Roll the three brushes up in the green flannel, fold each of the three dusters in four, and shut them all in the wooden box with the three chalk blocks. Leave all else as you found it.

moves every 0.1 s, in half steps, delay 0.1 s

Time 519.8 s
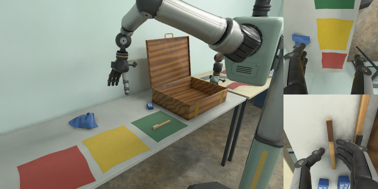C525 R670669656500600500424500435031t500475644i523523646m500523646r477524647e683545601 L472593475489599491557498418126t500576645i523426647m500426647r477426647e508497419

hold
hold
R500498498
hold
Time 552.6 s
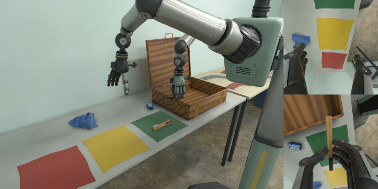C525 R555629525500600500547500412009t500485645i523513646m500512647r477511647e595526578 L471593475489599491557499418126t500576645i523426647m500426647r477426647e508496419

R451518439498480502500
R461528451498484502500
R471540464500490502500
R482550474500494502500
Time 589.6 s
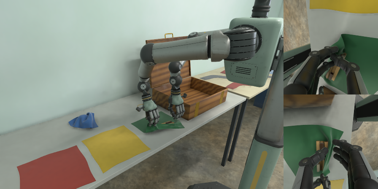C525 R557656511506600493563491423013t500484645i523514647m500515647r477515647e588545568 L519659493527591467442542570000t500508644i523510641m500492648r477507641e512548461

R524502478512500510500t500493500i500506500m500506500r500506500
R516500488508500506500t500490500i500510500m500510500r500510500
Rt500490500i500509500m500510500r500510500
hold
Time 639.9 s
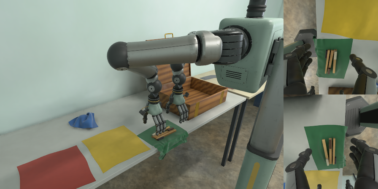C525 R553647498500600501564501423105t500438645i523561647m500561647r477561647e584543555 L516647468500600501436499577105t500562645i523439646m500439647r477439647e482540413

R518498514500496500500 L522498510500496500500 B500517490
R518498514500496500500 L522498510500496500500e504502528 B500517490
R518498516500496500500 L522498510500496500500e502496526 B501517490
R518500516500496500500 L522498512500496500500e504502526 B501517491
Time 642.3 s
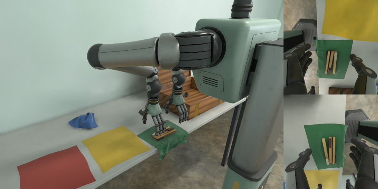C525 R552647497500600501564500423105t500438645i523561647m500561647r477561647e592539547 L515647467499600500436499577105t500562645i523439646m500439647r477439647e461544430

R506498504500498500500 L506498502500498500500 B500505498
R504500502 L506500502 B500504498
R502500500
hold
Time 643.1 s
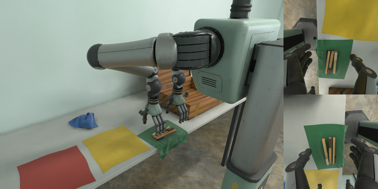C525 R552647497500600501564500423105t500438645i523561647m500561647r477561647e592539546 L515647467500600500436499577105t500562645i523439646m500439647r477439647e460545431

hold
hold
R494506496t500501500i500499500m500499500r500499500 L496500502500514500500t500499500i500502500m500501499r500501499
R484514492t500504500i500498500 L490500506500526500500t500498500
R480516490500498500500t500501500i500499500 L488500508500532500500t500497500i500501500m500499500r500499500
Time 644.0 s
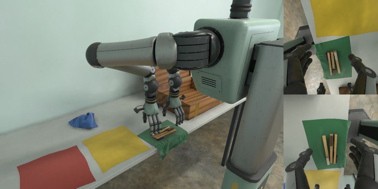C525 R546652495500600500565500424098t500442646i523558647m500558647r477558647e586543543 L511647470500600500462500593098t500558645i523442647m500442647r477441647e460543430

R482516492t500506500i500496500m500496500r500496500 L490500508502532500500t500498500i500504500m500504500r500504500
R482516492t500500499i500499500m500499500r500499500 L488500508502532500500t500498500r500504500
R482516490500498502500t500501500 L488498508500532500500i500503500m500502500r500502500
R484514492t500508500i500495500m500495500r500495500 L488498508500532500500t500489501i500507501m500506501r500506501
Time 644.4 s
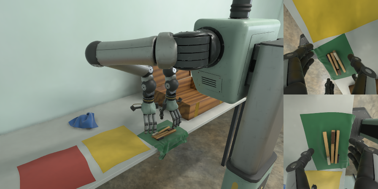C525 R542655494501600500566500425093t500445646i523555647m500556647r477556647e584545541 L509647471500600501483499598093t500556645i523446647m500446647r477445647e459542430

R486514494t500501500i500498500m500498500r500498500 L488500508500532500500t500499500i500503500m500503500r500502500
R490514496t500504500i500498500m500498500r500498500 L488500508500532500500t500497500m500503500r500503500e502488506
R494514496t500510500i500494500m500494500r500494500 L490500508500532500500t500499500i500501500
R498512498t500498500i500501500m500501500r500500499 L490498510500532500500t500502500i500501500
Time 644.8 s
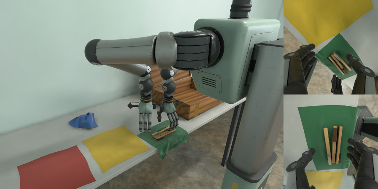C525 R539659493500600500566500425088t500448645i523553647m500553647r477553647e581548539 L505647474500600500510500599085t500552645i523450647m500450647r477449647e459539431

R502512500m500501500r500501500 L488500508500532500500t500499500i500503500m500503500r500503500
R502512500 L488500508502530502500i500501500m500501500r500501500
R502514500500500500500t500496499r500502500 L488500508502530502500t500491500i500504500m500504500r500504500
R502514498 L488498510500532500500t500498500i500502500m500502500r500502500
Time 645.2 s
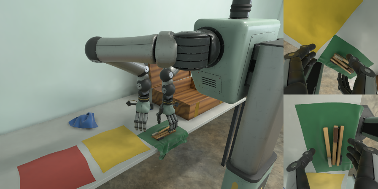C525 R538662493500600500566500425089t500446646i523553647m500553647r477553647e581550538 L503648476500600500533500594083t500552645i523452647m500451647r477451647e459537431

R502512498 L488498510500532500500t500496500i500504500m500504500r500504500
R502512500 L488500508500532500500m500503500r500504500
R502512500 L488500508500532500500t500498500i500504500m500504500r500505500
R502512500 L488498508500532500500t500497500r500503500
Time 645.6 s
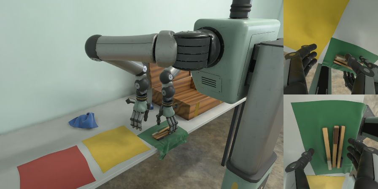C525 R539665493500600500566500425090t500445645i523554647m500553647r477553647e581552537 L499648478500600500555500583075t500548645i523455647m500455647r477455647e460536432

R502512498 L490498508500532500500i500503500m500504500r500503500
R502512498 L490500508500532500500t500497500
R502512500 L488500508500530500500t500497500r500502500e504486510
L494498504500518500500i500502500e504492508
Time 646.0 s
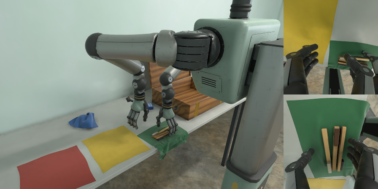C525 R539668492500600500566500425090t500445645i523554647m500553647r477554647e581554537 L497648480500600500572500570070t500545645i523458647m500458647r477458647e460535432

L500498502t500493499i500505499m500504499r500504499
R502498498 Lt500500499i500501500m500500499r500500499
Lt500500499i500499500m500499500r500499500
Lt500502500r500499500
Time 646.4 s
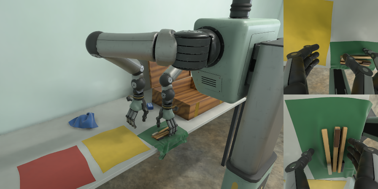C525 R539669493500600500566500425090t500445645i523554647m500553647r477554647e581554536 L496648481500600500577500564063t500541645i523461646m500461646r477460646e460533433

hold
Rt500503500i500499500m500499500r500498500
Ri500501500m500501500r500499500
Rt500506500i500499500m500499500r500498500
Rt500501500
Rt500499500i500501500m500501500r500499500
Rt500501500i500499500m500499500r500498500
Rt500506500i500497500m500497500r500496500
Rt500509500i500495500m500496500r500495500
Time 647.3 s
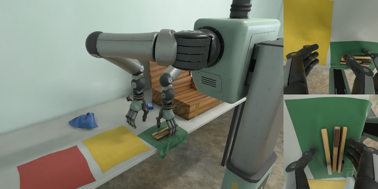C525 R539669493500600500566500425087t500448645i523553647m500552647r477551647e581554536 L496648480500600500577500564067t500543645i523459647m500459647r477459646e460533433

Rt500499500i500500499m500500499r500499500
Rt500497500i500501500m500501500
Rt500496500i500499500m500499500r500499500
Ri500499500m500499500r500499500
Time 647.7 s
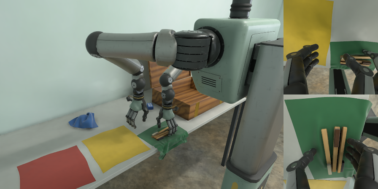C525 R539669493500600500566500425083t500450645i523550647m500550647r477548647e581554536 L496648480500600500577500564067t500543645i523459647m500459647r477459646e460533433

Rt500503500i500496500m500497500r500497500
Rt500501500i500498500r500499500
Rt500502500i500499500m500499500r500499500
Rt500505500i500498500m500498500r500497500
Rt500501500i500497500m500497500r500498500
Ri500499500m500499500r500499500
Rt500503500i500497500m500497500r500498500
Rt500501500r500499500
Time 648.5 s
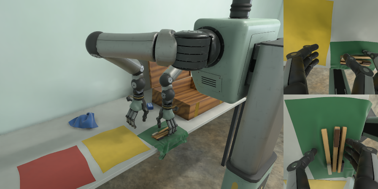C525 R539669493500600500566500425077t500453645i523547647m500547647r477545647e581554536 L496648480500600500577500564067t500543645i523459647m500459647r477459646e460533433

Ri500498500m500498500r500498500
Rt500499500r500500501
Rt500501500i500499500m500499500r500499500
Rt500505500i500496500m500496500r500496500
Rt500503500i500497500m500497500r500497500
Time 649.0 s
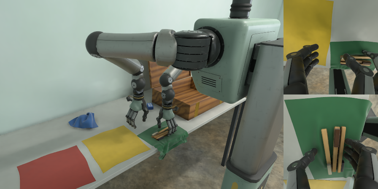C525 R539669493500600500566500425074t500454645i523545647m500545647r477544647e581554536 L496648480500600500577500564067t500543645i523459647m500459647r477459646e460533433

Ri500498500m500498500r500499500
Rt500506500i500496500m500496500r500497500
Rt500503500i500497500m500497500
Rt500502500i500499500m500499500r500499500
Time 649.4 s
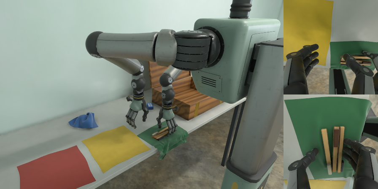C525 R539669493500600500566500425065t500458645i523542647m500541647r477541647e581554536 L496648480500600500577500564067t500543645i523459647m500459647r477459646e460533433

Rt500505500i500497500m500497500r500496500
Rt500502500r500497500
Rt500501500i500499500m500499500r500499500
Rt500505500i500497500m500497500r500497500
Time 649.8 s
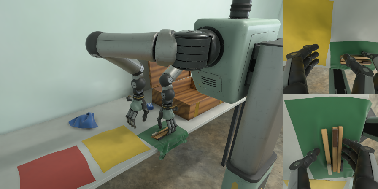C525 R539669493500600500566500425060t500461645i523539647m500538647r477538647e581554536 L496648480500600500577500564067t500543645i523459647m500459647r477459646e460533433

Rt500501500i500497500r500498500
Rt500503500i500498500m500498500
hold
Rt500502500i500496500m500496500r500497500
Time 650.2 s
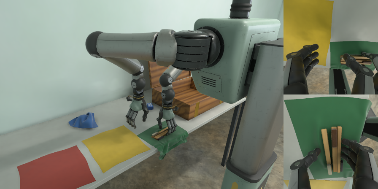C525 R539669493500600500566500425056t500463645i523537647m500537647r477536647e581554536 L496648480500600500577500564067t500543645i523459647m500459647r477459646e460533433

Rt500503500i500498500m500498500r500498500
Rt500501500i500499500m500499500
Rt500501500i500499500m500499500
Rt500502500i500498500m500498500r500498500
Rt500501500i500499500m500499500r500499500
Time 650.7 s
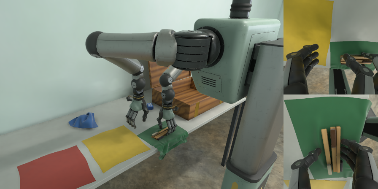C525 R539669493500600500566500425052t500465645i523535647m500534647r477534647e581554536 L496648480500600500577500564067t500543645i523459647m500459647r477459646e460533433

Rt500504499i500498499m500498499r500498499
Rt500502500i500498500m500498500r500498500
Ri500499500m500499500r500499500
Rt500504499i500498500m500498500r500498500
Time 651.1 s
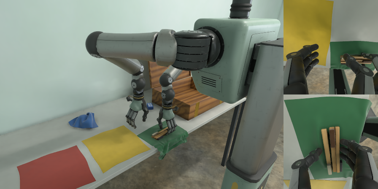C525 R539669493500600500566500425047t500468645i523533646m500533646r477533647e581554536 L496648480500600500577500564067t500543645i523459647m500459647r477459646e460533433

Rt500501500i500499500m500499500
Rt500503500i500496500m500495500r500495500
Ri500499500m500499500r500499500
Rt500505500i500497500m500497500r500497500
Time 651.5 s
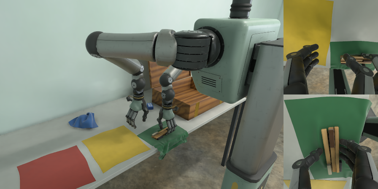C525 R539669493500600500566500425042t500470645i523530646m500530647r477530647e581554536 L496648480500600500577500564067t500543645i523459647m500459647r477459646e460533433

Rt500501500m500498500r500498500
Rt500502500i500499500m500499500
Rt500499500i500498500m500498500
Rm500499500
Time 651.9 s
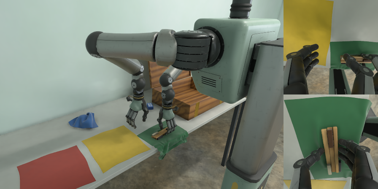C525 R539669493500600500566500425039t500472645i523528646m500528646r477528647e581554536 L496648480500600500577500564067t500543645i523459647m500459647r477459646e460533433

hold
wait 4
R502496500t500498500i500501500m500501500r500501500
R500494500i500502500m500502500
R500490500t500496500i500504500m500504500r500504500
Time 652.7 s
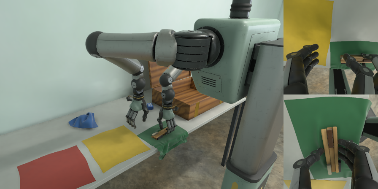C525 R539668493500600500566500425039t500471645i523528646m500528646r477528647e581554536 L496648480500600500577500564067t500543645i523459647m500459647r477459646e460533433

R502484500t500498500i500502500m500502500r500501500
R502478502500496500500t500495500i500504500m500504500r500504500
R500476502500494500500t500498500i500501500m500501500r500501500
R500472504500494500500t500495500i500505500m500504500r500505500
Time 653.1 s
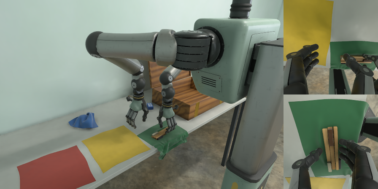C525 R538665493500600500568500426047t500467645i523531646m500531646r477531647e581551538 L496648480500600500577500564067t500543645i523459647m500459647r477459646e460533433

R502470506500492500500t500498500i500502500m500501500r500502500
R502472508500486500500t500495500i500505500m500505500r500505500e500472508
R502478510500480500500t500498500i500501500m500502500r500501500e498472506
R500482514500474500500t500495500i500504500m500505500r500504500
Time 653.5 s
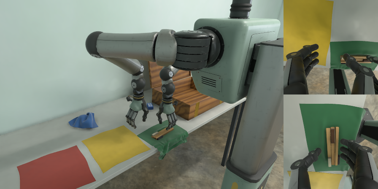C525 R538659495500600500574500432053t500464645i523535646m500534646r477535647e581546539 L496648480500600500577500564067t500543645i523459647m500459647r477459646e460533433

R500486516500468500500t500498500i500501500m500502500r500501500
R502490518500466500500t500495500i500505500m500505500r500505500
R502492520500466500500t500499500i500502500m500501500r500502500
R502492520500466500500t500496500i500505500m500504500r500505500
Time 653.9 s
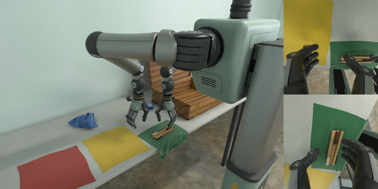C525 R538657498500600500587500452060t500461645i523538646m500538646r477538647e582542541 L496648480500600500577500564067t500543645i523459647m500459647r477459646e460533433

R502492518500468500500t500498500i500501500m500501500r500502500
R502492518500468500500t500495500i500504500m500505500r500505500
R502492518500466500500t500498500i500501500m500501500r500501500
R502492520500466502500t500496500i500504500m500504500r500504500
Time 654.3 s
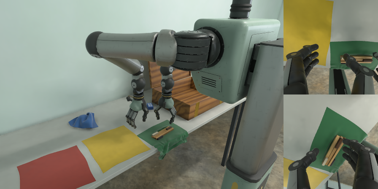C525 R538655503500600500597500475066t500458645i523541646m500541646r477541647e583538542 L496648480500600500577500564067t500543645i523459647m500459647r477459646e460533433

R500492520500466502500t500499500i500502500m500501500r500501500
R502492520500468500500t500495500i500505500m500505500r500504500
R502492518500468500500t500498500i500501500m500501500r500501500
R500490518500466500500t500495500i500504500m500504500r500504500
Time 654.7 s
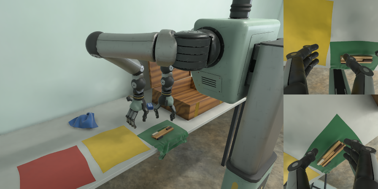C525 R538654507500600500600500497070t500456645i523543646m500543647r477543647e584535543 L496648480500600500577500564067t500543645i523459647m500459647r477459646e460533433

R500490520500466500500t500499500i500501500m500501500r500501500e514502508
R502492520500466500500t500496500i500504500m500504500r500504500e514504508
R502494518500468500500t500499500i500501500m500501500r500501500e506494504
R502492520500466502500t500495500i500504500m500505500r500505500e502484502
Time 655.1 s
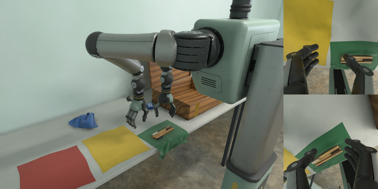C525 R538652511500600500597500522075t500453645i523546647m500546647r477546647e586534544 L496648480500600500577500564067t500543645i523459647m500459647r477459646e460534433

R502490518500466502500t500499500i500501500m500501500r500501500e502482502
R500490518502468500500t500495500i500504500m500504500r500504500
R502494518502468500500t500499500i500501500m500501500r500501500e512510506
R500492520500466500500t500496500i500504500m500504500r500504500e516512510
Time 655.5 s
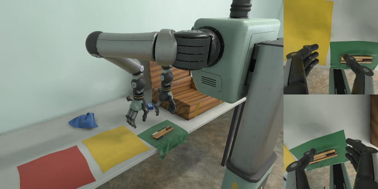C525 R538651515500600500589500546081t500450645i523548647m500549647r477549647e587530544 L496648481500600500577500564067t500543645i523459647m500459647r477459646e460533433

R502492520500468500500t500493500i500507500m500507500r500507500
R500494512500480502500t500492500i500508500m500508500r500507500
R502496502
hold
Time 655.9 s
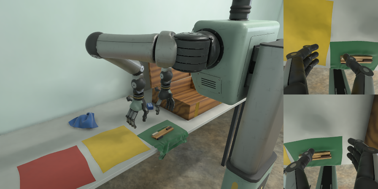C525 R538649519500600500577500564095t500443645i523556647m500556647r477556647e590531546 L496648481500600500577500564067t500543645i523459647m500459647r477459646e460534433

Rm500501500
Rr500501500
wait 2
R500500496
hold
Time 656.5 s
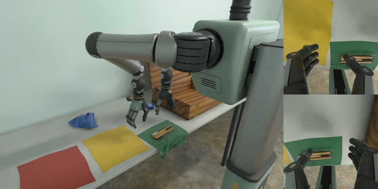C525 R538649519500600500577500564099t500441645i523557647m500558647r477557647e590531546 L496648480500600500577500564067t500543645i523459647m500459647r477459646e460534433

hold
hold
Lt500501501i500496501m500499501r500496501
Lt500509503i500486501m500491502r500484501
Lt500521503i500461496m500479502r500459496
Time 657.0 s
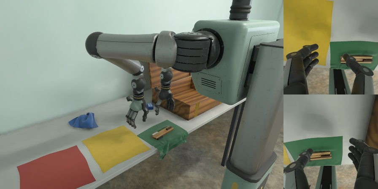C525 R538650519500600500577500564099t500441645i523557647m500558647r477557647e590531546 L496648480500600500577500564069t500544645i523457647m500458647r477457647e460534433

Lt500525501i500450487m500474500r500450487
Lt500522499i500459486m500476498r500457484
Lt500514498
Lt500510497i500490493r500488491
